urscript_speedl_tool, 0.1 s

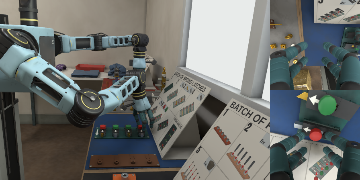R 60 371 889, 23 97 10, -38 0 92, 39, tips 18 -27 131, 19 28 131, -19 26 131, -19 -26 131. L 26 229 1093, 0 100 -1, 10 -1 -99, 30, tips 19 23 131, 19 -23 131, -19 -23 131, -19 23 131. Base. Camera 419, 1 24 97, 100 -4 0

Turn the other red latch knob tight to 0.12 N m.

speedl(in_tool([-0.002, -0.003, -0.012, 0.00, 0.00, 0.00]), a=5) # right
rq_move(167) # right
set_thumb([0.000, 0.000, 0.000]) # right
set_index([0.000, 0.000, 0.000]) # right
set_middle([0.000, 0.000, 0.000]) # right
set_ring([0.000, 0.000, 0.000]) # right
speedl(in_tool([0.000, 0.000, 0.000, 0.00, 0.00, 0.00]), a=5) # left
rq_move(187) # left
set_thumb([0.000, 0.000, 0.000]) # left
set_index([0.000, 0.000, 0.000]) # left
set_middle([0.000, 0.000, 0.000]) # left
set_ring([0.000, 0.000, 0.000]) # left
set_base([0.000, 0.000, 0.00])
